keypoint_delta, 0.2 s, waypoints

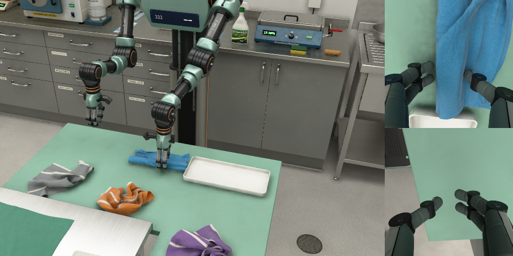R -397 936 1473, 0 100 -1, -30 0 -95, 18, tips 0 -18 146, 12 17 146, -12 17 146. L -99 1011 1294, 0 100 0, 20 0 98, 45, tips 0 32 145, 12 -31 147, -12 -31 146. Base. Camera 1884, 1 55 84, 100 -1 0

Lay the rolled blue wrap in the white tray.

R500500500501500505498500496t500499500i500500500m500500500 L501505500499500496500500505t500500500i500499500m500500500 B500500500
